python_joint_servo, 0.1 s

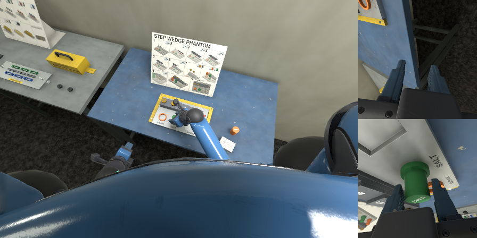R joints -22 -10 111 12 -70 158, 439 -24 56, 40 37 -83, -68 74 0, 47. L joints 0 -52 144 0 -55 -126, 272 215 127, 61 0 -79, -64 59 -49, 40. Torso joints 768. Base. Head -7 66. Camera 89 -7 821, 41 -5 -91, -12 -99 0
right.servo_j([-0.384, -0.182, 1.942, 0.210, -1.215, 2.763])
right.gripper.move(0.047)
left.servo_j([-0.001, -0.908, 2.514, 0.002, -0.952, -2.205])
left.gripper.move(0.040)
torso.move(0.768)
base.move(0.000, 0.000, 0.000)
head.move(-0.119, 1.150)

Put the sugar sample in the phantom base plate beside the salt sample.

right.servo_j([-0.384, -0.182, 1.977, 0.205, -1.248, 2.764])
head.move(-0.121, 1.149)
